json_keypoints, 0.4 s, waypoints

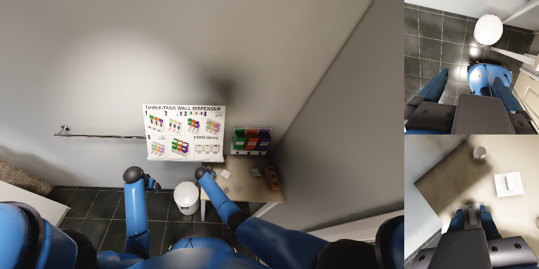R 563 -47 33, 47 -29 -83, -53 -85 0, 35. L 382 300 166, 10 0 -99, 0 -100 0, 94. Base. Camera 110 3 925, 68 2 -74, 3 -100 0
{"right": {"points": [506.4, -11.7, 133.1, 577.9, -23.2, 33.5, 548.8, -70.2, 33.4]}, "left": {"points": [370.2, 300.5, 285.4, 382.2, 243.2, 166.2, 382.4, 357.2, 165.9]}, "base": [0.0, 0.0, 0.000]}

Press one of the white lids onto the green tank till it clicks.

{"right": {"points": [506.0, -11.8, 130.4, 568.3, -38.0, 30.8, 557.7, -55.2, 30.7]}, "left": {"points": [370.0, 300.4, 285.5, 382.1, 243.1, 166.3, 382.2, 357.1, 166.0]}}
